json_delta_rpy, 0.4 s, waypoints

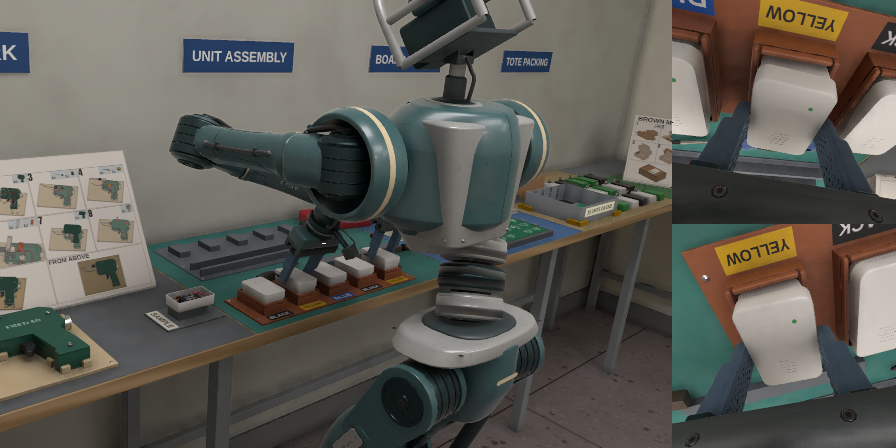R 331 -207 56, 24 9 -97, 0 100 9, 54. L 331 59 55, 40 8 -91, 0 100 9, 54. Base. Camera -705 987 618, 67 -67 -30, -68 -73 9

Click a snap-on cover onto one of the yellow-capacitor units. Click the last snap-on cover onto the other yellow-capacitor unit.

{"right": {"position": {"x": 1.5, "y": 2.6, "z": -2.0}, "rotation": {"roll": -5.2, "pitch": -0.1, "yaw": 0.0}, "grip": 0.41}, "left": {"position": {"x": 1.9, "y": 2.5, "z": -2.3}, "rotation": {"roll": -4.9, "pitch": -0.2, "yaw": 0.0}, "grip": 0.41}}
